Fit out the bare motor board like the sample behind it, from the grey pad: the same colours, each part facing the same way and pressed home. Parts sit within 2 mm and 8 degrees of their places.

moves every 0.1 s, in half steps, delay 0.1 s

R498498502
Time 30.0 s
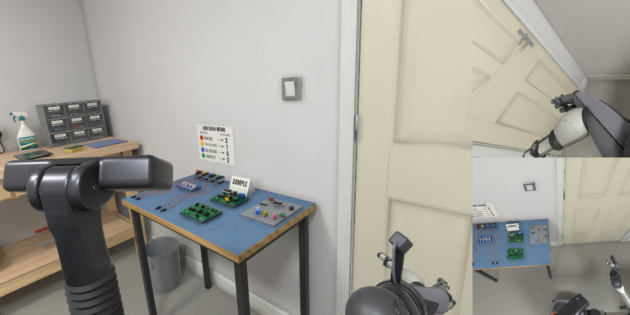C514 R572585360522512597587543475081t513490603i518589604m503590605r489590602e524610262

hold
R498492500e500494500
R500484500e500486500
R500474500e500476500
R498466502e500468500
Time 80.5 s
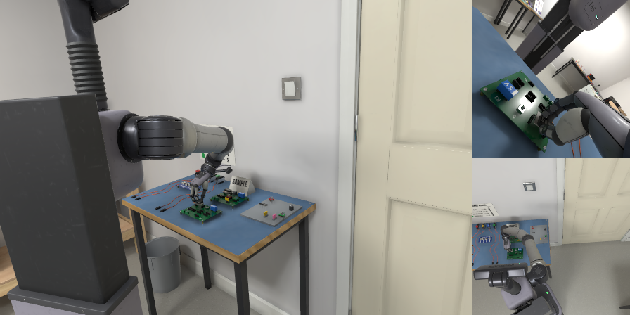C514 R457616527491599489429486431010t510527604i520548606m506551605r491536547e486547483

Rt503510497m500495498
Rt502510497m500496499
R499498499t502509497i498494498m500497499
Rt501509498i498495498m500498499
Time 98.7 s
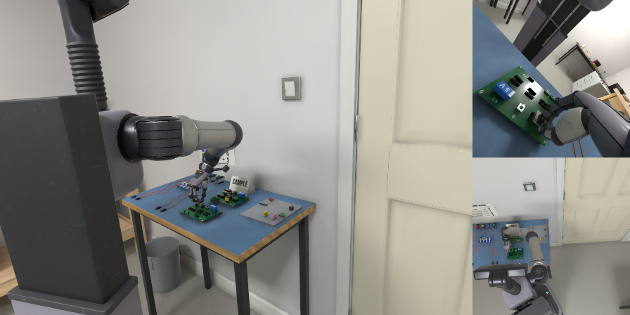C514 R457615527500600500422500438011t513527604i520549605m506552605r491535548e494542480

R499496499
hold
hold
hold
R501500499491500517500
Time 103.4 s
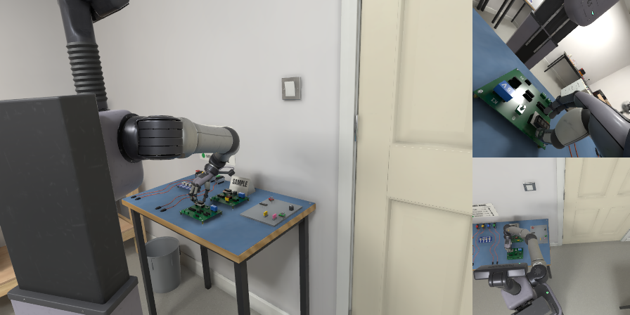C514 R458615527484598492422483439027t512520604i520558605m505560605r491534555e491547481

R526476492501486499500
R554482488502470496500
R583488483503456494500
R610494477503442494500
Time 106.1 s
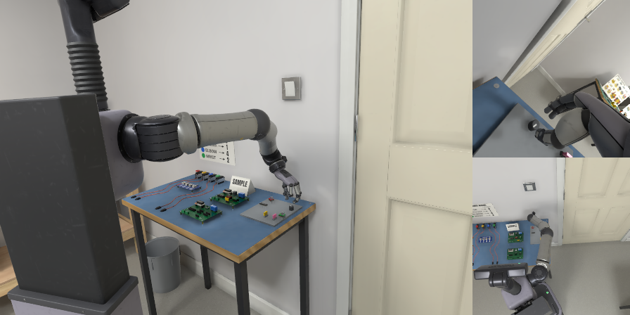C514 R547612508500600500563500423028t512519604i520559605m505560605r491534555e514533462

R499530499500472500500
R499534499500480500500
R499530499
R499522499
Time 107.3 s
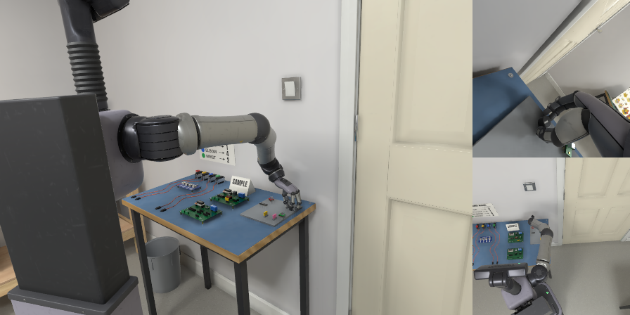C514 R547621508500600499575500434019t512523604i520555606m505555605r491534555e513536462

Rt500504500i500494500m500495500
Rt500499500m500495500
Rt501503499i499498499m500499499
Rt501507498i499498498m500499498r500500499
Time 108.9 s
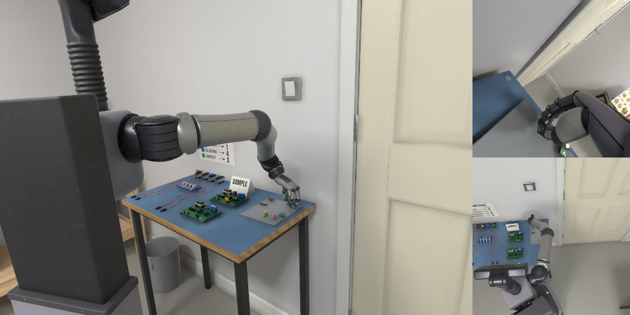C514 R547617508500600500575500434011t512526604i520549605m505550606r491535551e514533461

R438476506500524500500
R408486513500536500500
R378494516499546499500
R359496517497554500500
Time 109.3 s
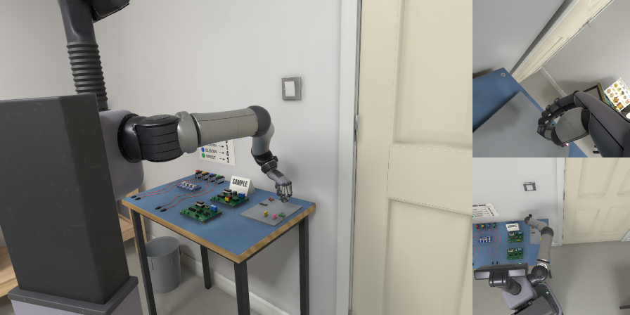C514 R537612509500600500566500425011t512526604i520549605m505550606r491535551e513531462

R349498518497558500500e462522544
R347498520499560501500e459524544
R348500519499560501500
R348498519499560501500
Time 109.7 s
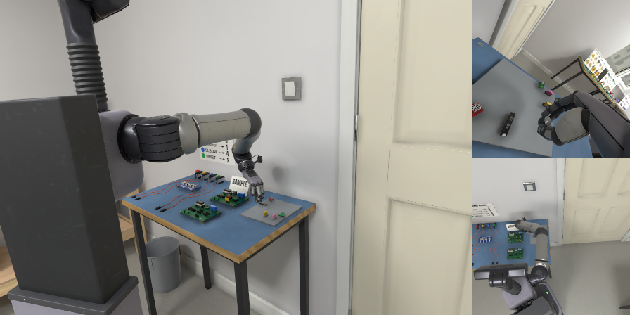C514 R512612513501600499537499407011t512526604i520549605m505550606r491535551e507533470

R347500518499560501500
R348500519499560501500
R359500517499556501500
R378500516499548501500
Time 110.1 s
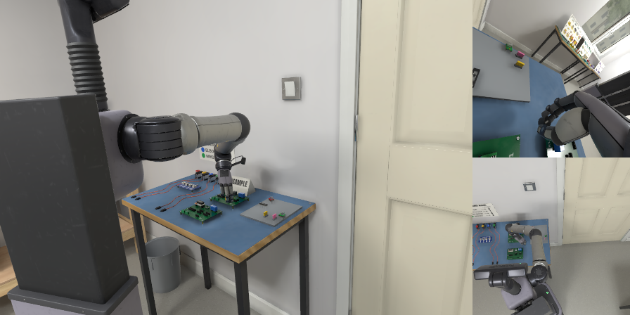C514 R485612517500600498500498400011t512526604i520549605m505550606r491535551e499537477

R409502511499536501500
R438502506501524501500
R467502503501512501500
hold
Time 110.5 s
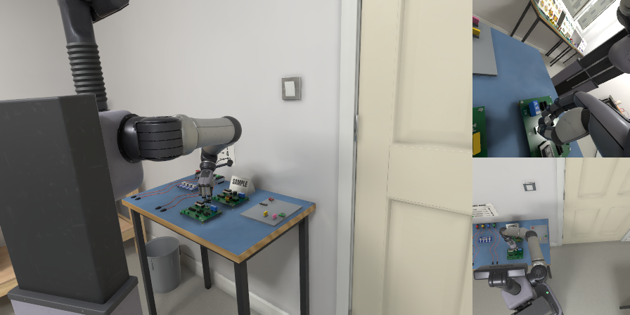C514 R467612519499600497476497403011t512526604i520549605m505550606r491535551e493539481

R496500498500502500500
R499498499
R499498499
hold
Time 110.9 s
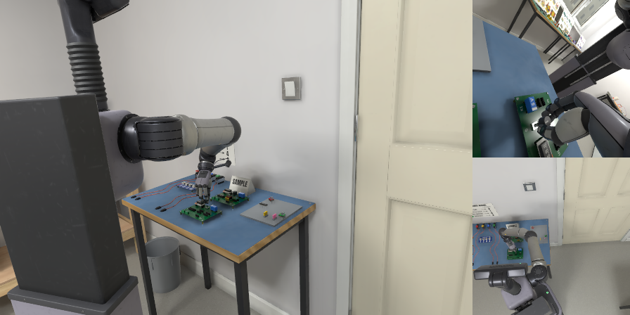C514 R465612519499600498473498404011t512526604i520549605m505550606r491535551e492539481

R500504500497500503500
R500508500496502504500
R499512501
R497510500
R499510499
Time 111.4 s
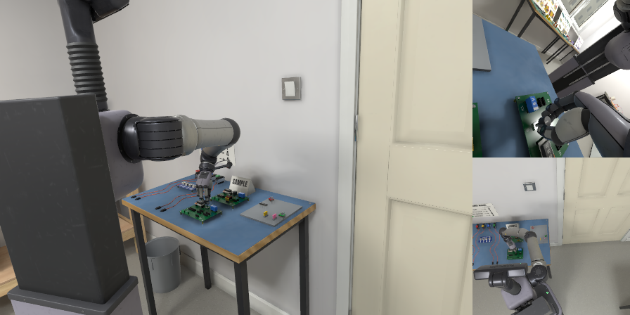C514 R465614519497600496473495404011t512526604i520549605m505550606r491535551e491541482

R499510499
R500510500
R499508499
R499504499
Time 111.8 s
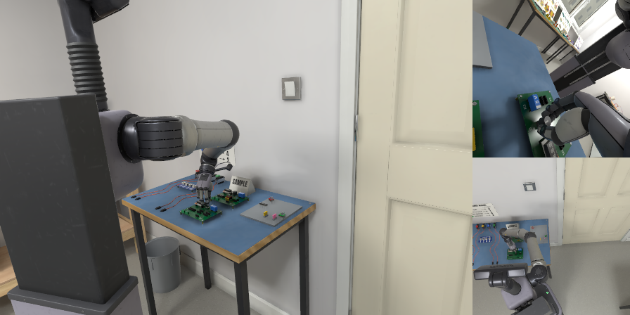C514 R465616519497600496473495404011t512526604i520549605m505550606r491535551e491542482

hold
hold
R499502499
R499506499i499497499m500497498r500500499
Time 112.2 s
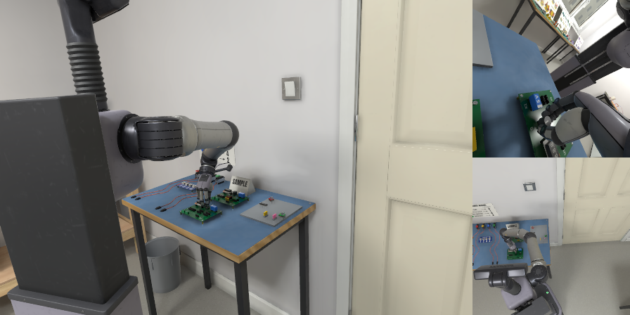C514 R465616519497600496473495404011t512526604i520549605m505550606r491535551e490542482

hold
Rt500504500i500498500m500498499
Rt500501500i500499500m500499500r500500501
Rt500499500i500501500m500501501r500500501
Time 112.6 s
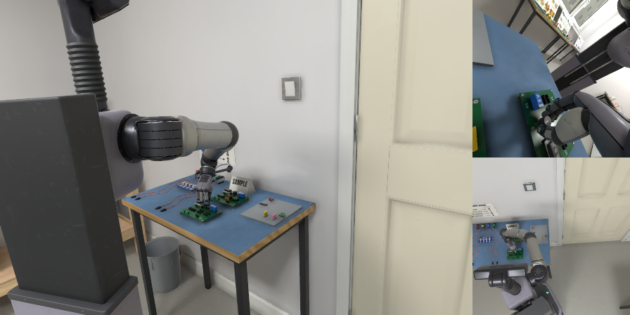C514 R465617519497600496473495404012t512526605i520549606m505550605r491535550e490543482

Rt500498499i500502499m500502500
Rt500497500i500504500m500504500
Rt500496500i500505500m500505500
Rt501496500i500507500m500506500r500499502
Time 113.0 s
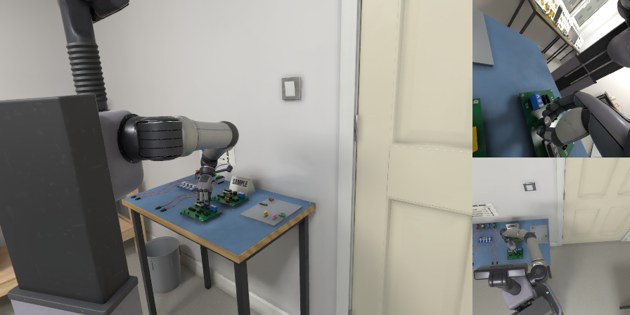C514 R465617519497600496473495404016t512524604i520551605m505553605r491535551e490543482

Rt501499500m500504500r500499503
Rt501500500r500499504
hold
hold
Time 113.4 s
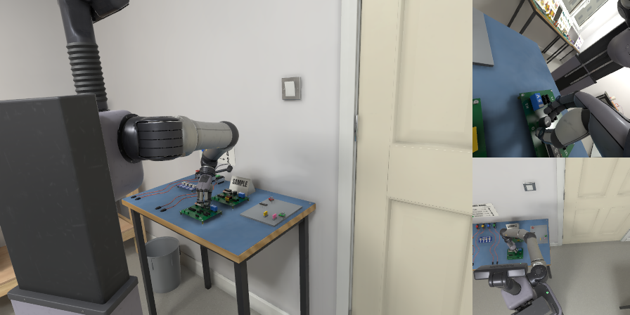C514 R465617519497600496473495404024t512521604i520558605m505558606r491534554e490543482

hold
R499488499
R499480499
R495474491493500501500
R492476483483500502500
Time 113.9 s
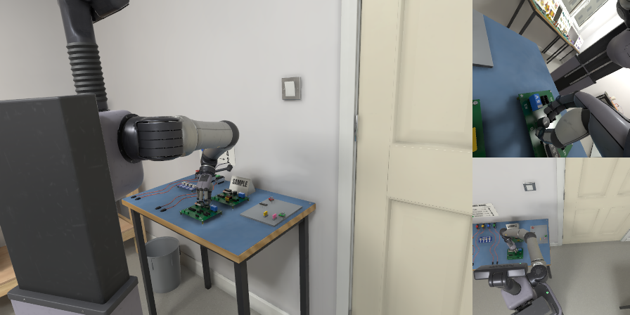C514 R465616519497600496473495404025t513521604i520558605m505558606r491534555e491542482

R491482478480500502500
R491492481483500502500
R493500487489500502500
R496504493
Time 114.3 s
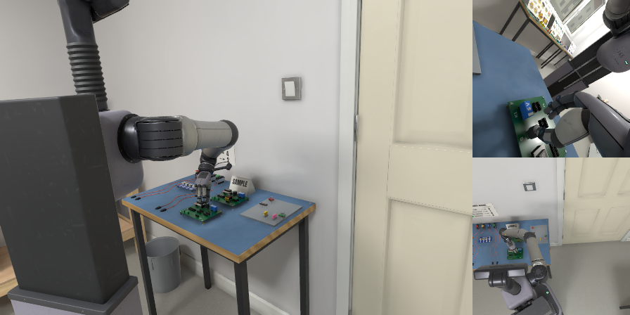C514 R464613516496599486473485405025t513521604i520558605m505558606r491534555e490542482

R497508497
R499512499
R499518499
R500522497
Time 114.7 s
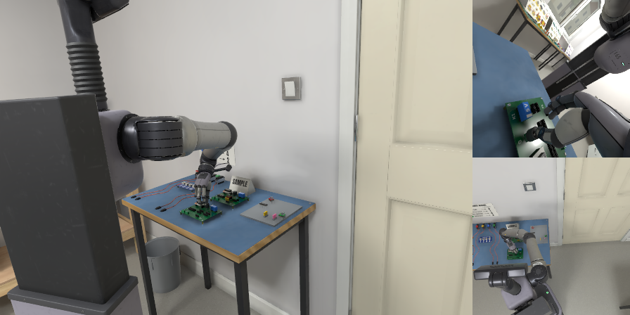C514 R464613515495599484473483405024t513522604i520558605m505558606r491534555e489543483

R499522496t499498501
hold
Rt499496501
hold
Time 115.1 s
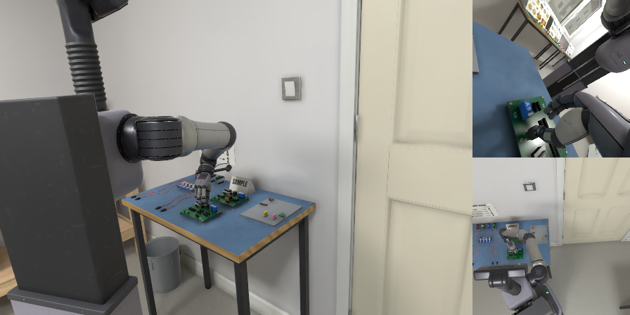C514 R464614516495599485473484405022t514523604i520558605m505558606r491534555e489543483

Rt498495502
hold
Rt498495502
Rt498494502
R500514494
R499506496t497493501
R499498496t497493501
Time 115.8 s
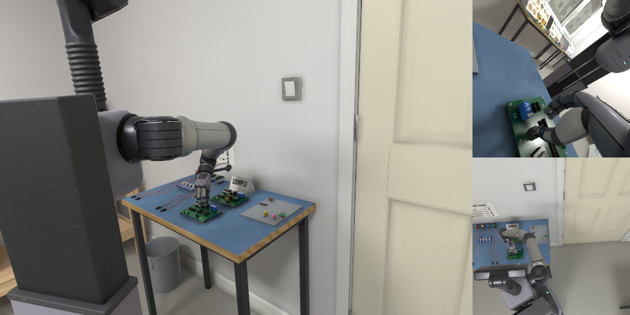C514 R464613516495599485473484405023t513523605i520558605m505558606r491534555e489543483

R499492496497500500500
R499488499t498494501
R500488497t500503500i500496500m500495500
R509488495500494500500t502508499i499498500m500498499
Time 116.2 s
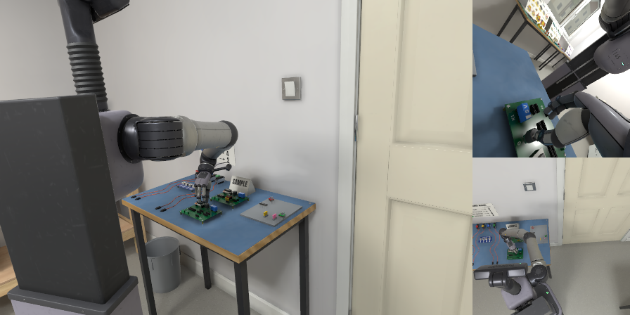C514 R464612515495599484473483405029t511517606i520558605m505558606r491534555e490542482

R524490491501484499500t502513497i499496499m500496498r500500498
R550492483504470499500t501505499i500499500m500499500r500500501
R573494475507456499500t501505499i500498500m500497500r501500500
R597496466508444500500t501505499i500498500m500497500r500500498
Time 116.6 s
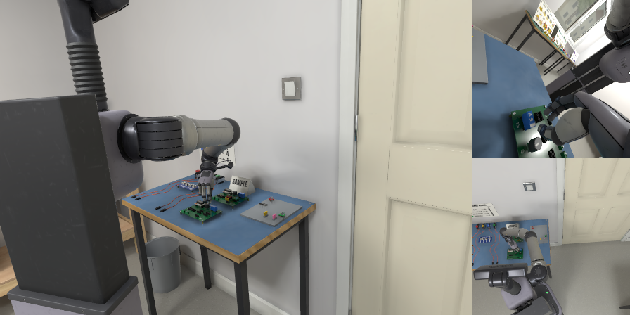C514 R470611513498599485484485402015t513527604i520555605m505554605r491534555e492540481

R613496463508434500500t500499500i500499500m500499500r500500501
R622498460510430502500t500501500i500499500m500499500r500500501
R624498460510428502500t499496501m500501500
R626498459511428503500
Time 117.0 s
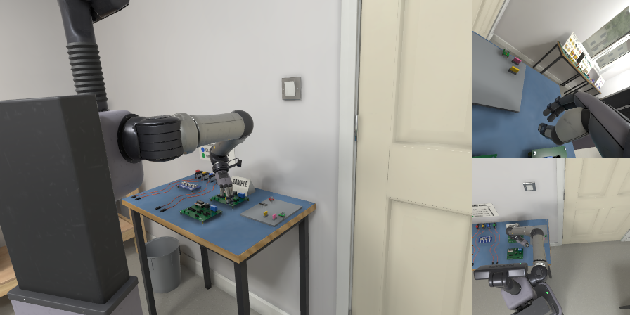C514 R491611507502600491525491403012t513528604i520553605m505552605r492534555e502534475

R623498459510428505500m500501501
R612498461510434505500e562480417
R597500466507442504500
R572502477506456503500
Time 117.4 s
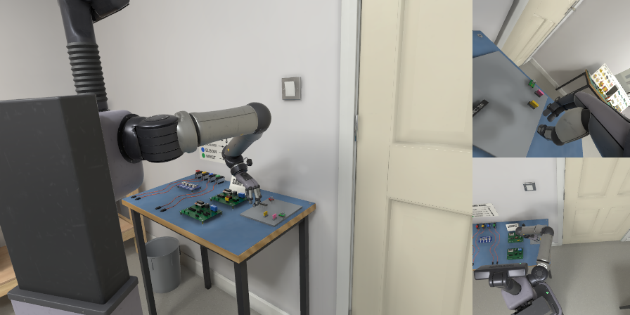C514 R513611500501600498563498422015t512526604i520553605m505553606r492534555e514528461

R549504485501470501500
R523504492
R507500496500494500500
hold
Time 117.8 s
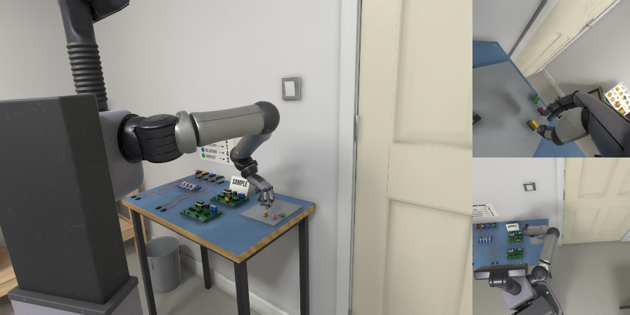C514 R521611498500600499576500435015t512526604i520553605m505553606r492534555e519527453

hold
hold
R500510500
R500522500
R500534500
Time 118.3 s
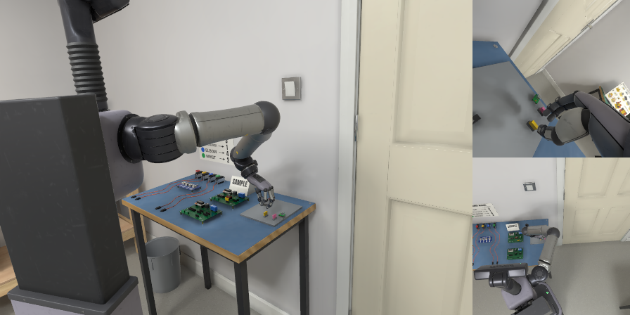C514 R521612497500600500576500435015t512526604i520553605m505553606r492534555e519528452

R499536501501500499500
R497530500
R497522500
R499512499
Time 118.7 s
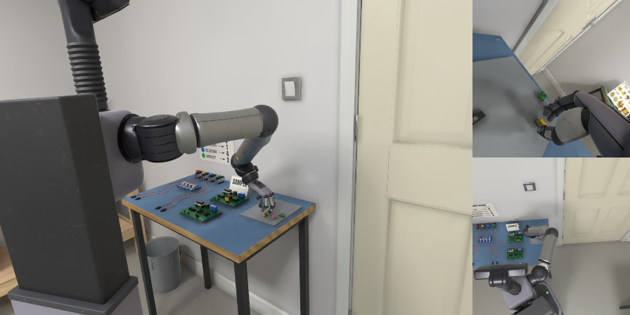C514 R521618498500600500576500435015t512526604i520553605m505553606r492534555e518530455

hold
hold
Rt500504500i500497500m500495499
Ri500496500m500494499
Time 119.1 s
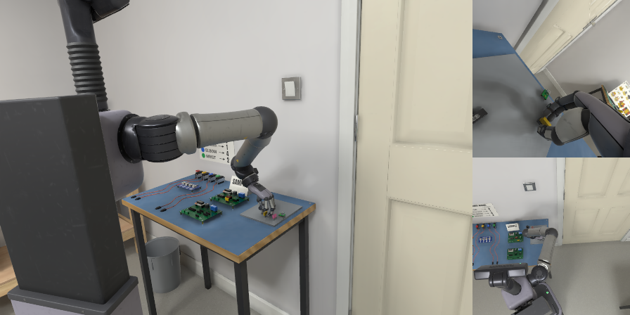C514 R521620498500600500576500435015t512526604i520553605m505553606r492534555e518531455

Rt500505500i500496500
Rt500504500i500496500m500495500
Rt500504500i500496500m500496500
Rt500504500i500496500m500496500
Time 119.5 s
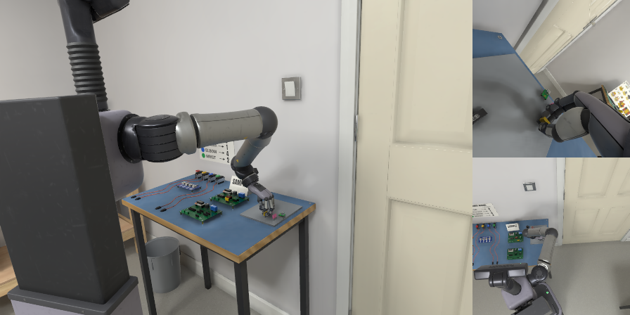C514 R521620498500600500576500435004t512531604i520548605m505546605r492534555e518531455

Rt500499500i500495500m500501500
Rt500502499i500499499m500499499
Rt501507498i499498499m500497499r500500499
Rt501509497m500496498r500500497
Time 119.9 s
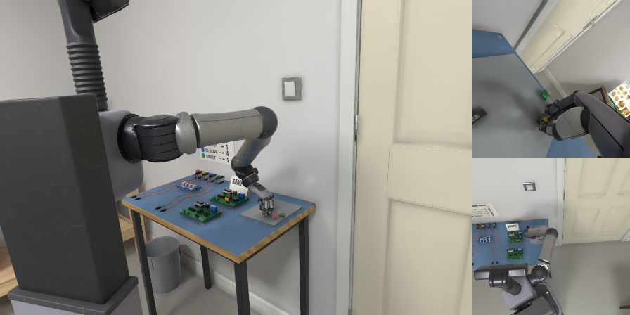C514 R521620497500600500576500435002t512531605i520545606m505546605r492534555e518531455

hold
Ri499496499
Rr500500498
Rr500500498
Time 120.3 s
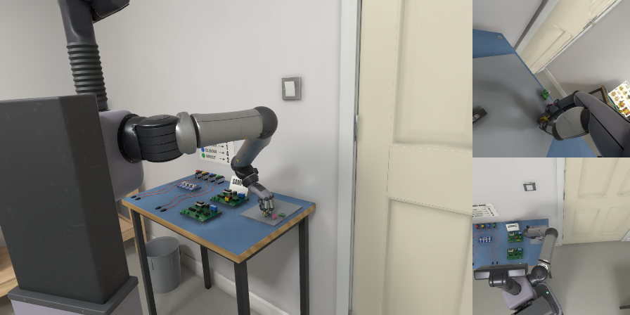C514 R521620498500600500576500435000t513533604i520546606m506545605r492534553e518531455

hold
Rr500500498
R497496500
R497490500
R497482500m499496499r500501499
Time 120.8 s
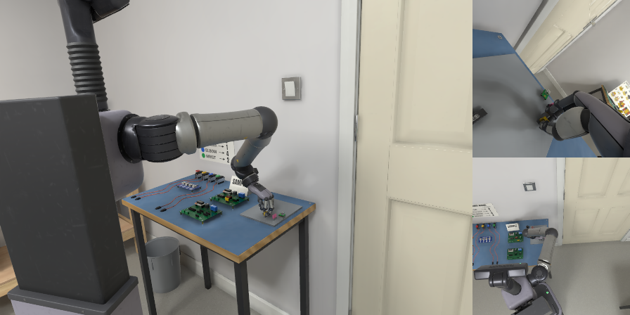C514 R521620498500600500576500435000t513533604i520546606m506545605r492534550e518531455

R497472500
R497464500
R486462500500492500500
R472464502500480500500
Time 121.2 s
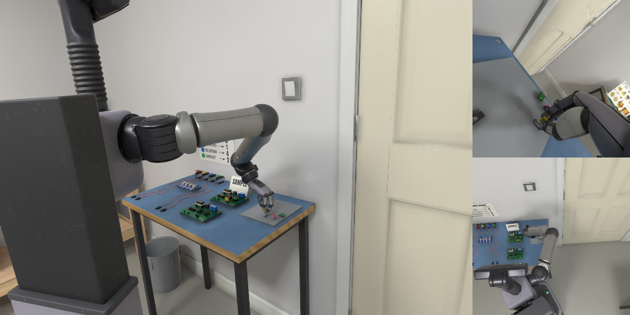C514 R521615498500600500576500435000t513533604i520546606m505545605r492535549e519529454

R440476504499460499500
R412486508499440499500
R384494510499422499500e483490529
R368498511499410499500e476492539
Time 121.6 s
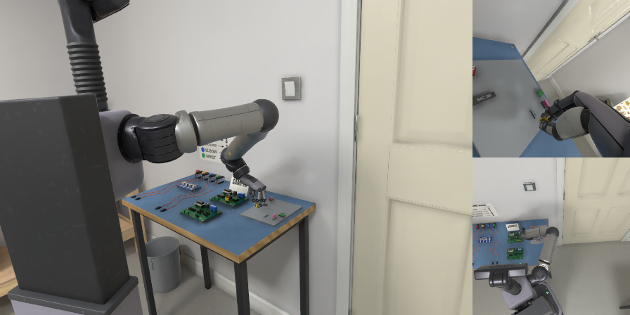C514 R512611498501600500588499453000t513533604i520546606m505545605r492535549e518526454

R360500511499404499500e467496550
R357500511499402499500
R355498512500402500500t500506498r500501499
R357500511500402500500
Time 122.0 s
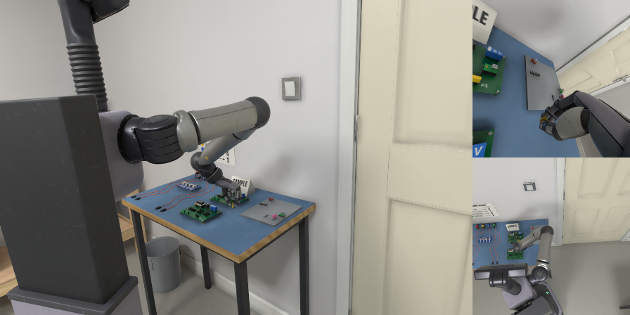C514 R488611501502600500600498509000t513533604i520546606m505545605r492535549e513524462

R368500508501410499500
R384502508501422499500e450498549
R415506506500442500500e464504534
R443510504500460500500
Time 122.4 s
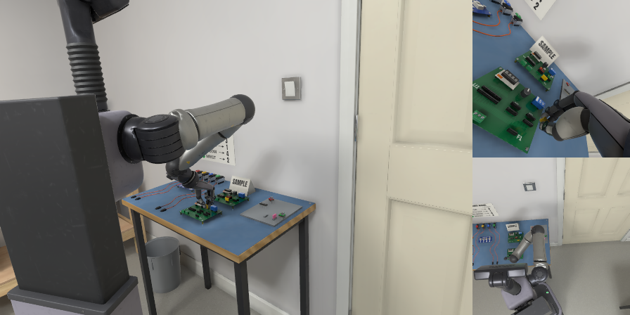C514 R465611503503600501579497561000t512532604i519545606m505545605r492536548e503523473

R472512502501480501500
R487510501
R496506501
hold
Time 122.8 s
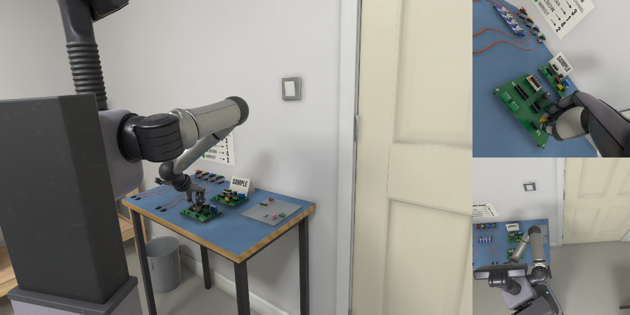C514 R457613503502600502567497574000t512532604i519545606m505545605r492536548e499524477

R499500499500500500500
hold
hold
R499504499501500499500t500510497i499495498m500495497
R497510500503500497500t501513495i499494497m500493496
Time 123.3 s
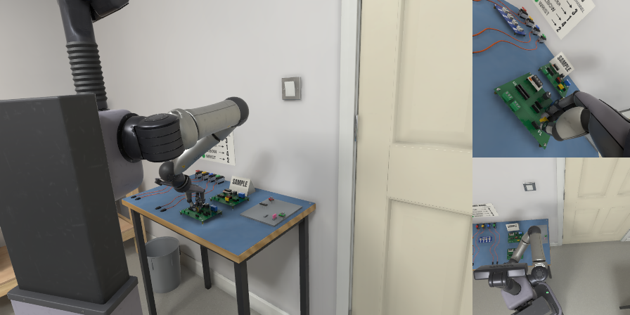C514 R457613503502600502567497574000t512532604i519545606m505545605r492536548e499524477

R497512500
R497510500t501513495r500500499
R499510499
R499510499
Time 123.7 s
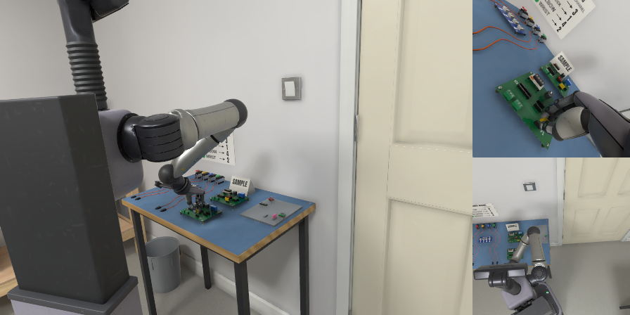C514 R457615503503600503567495574000t512533604i520545605m506544605r492536547e498526478

R497512500
R497512500
R499512499
R499512499
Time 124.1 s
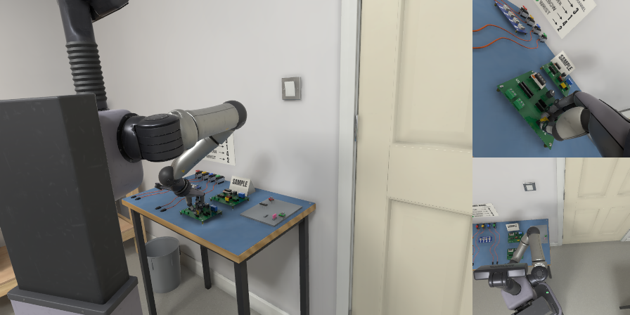C514 R457617503503600504567495574000t512533604i520545605m506544604r492536547e498527478

hold
hold
hold
Rt503522490i498490495m498489494r500500501
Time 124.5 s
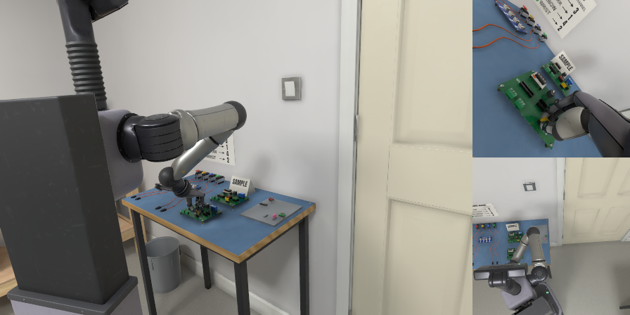C514 R457617504503600504567495574000t512533604i520545605m506544604r492536547e497527478

R499510499t505534481i496484492m498483490
R499512499t506536478i496483491m497482489
R499514499t506536477r500500499
R500518497m498482488
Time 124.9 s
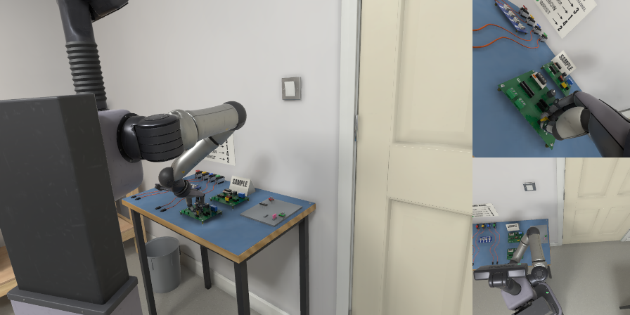C514 R457618504503600504567495574000t512534604i520544604m505544604r492536548e497528478

R500520497i496482491
hold
hold
hold
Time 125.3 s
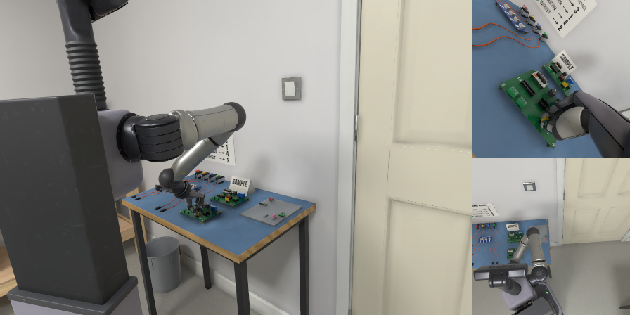C514 R457619503503600504567494574000t512534604i519545605m505544604r492536547e497528479

R500506500t505529484i497485493m499485491
R500500500t503520491i498490496m499489495
R500498500t501507498i499496499m500496499
Rt500499500i500501500m501500500
Rt500499499i500502499m501502499
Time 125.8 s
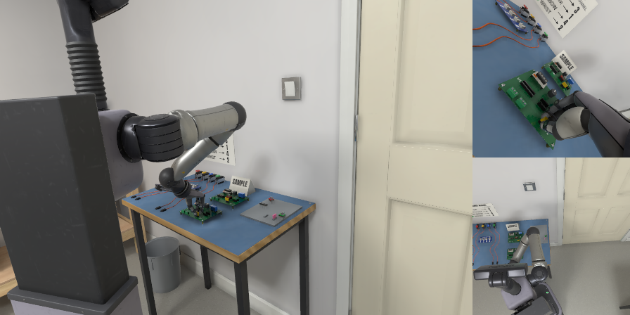C514 R457618504503600504567495574000t512533604i519545605m505545605r492536547e497528478

Rt500498499i500503499m500503499
Rt500498500i500504500m500504500
R499500499t500498500m500503500
Ri500501500
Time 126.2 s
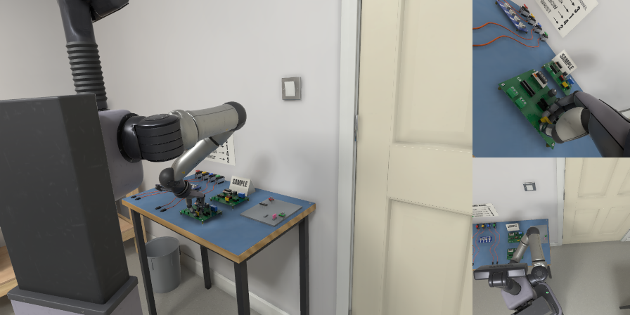C514 R457618503503600503567495574006t512530604i519549605m505549605r492536547e497528478

R499498499t500496500i500503500m500503500r500499503
R499488499r500499504
R499478499t501497501i501503501m500503501r500499504
R497474500r500499505
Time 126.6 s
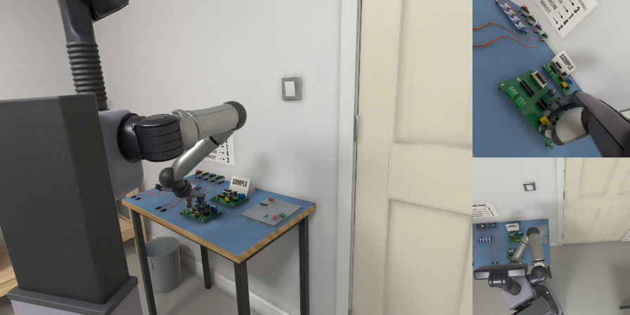C514 R457617503503600503567495574012t512527604i519552605m505552605r492535550e497527478

R500474500t501498500i500502500m500503500r500499504
R511474503t500498500i500502500m500502500r500499504
R527472508e528478474
R556478519e547476456
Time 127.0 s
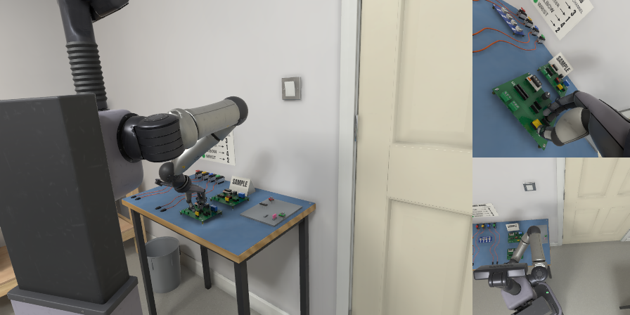C514 R458613504503600504567495574017t513525604i520554605m505554605r492534555e499524477

R585486527499500501500
R612494535
R629498538497500503500
R637498541
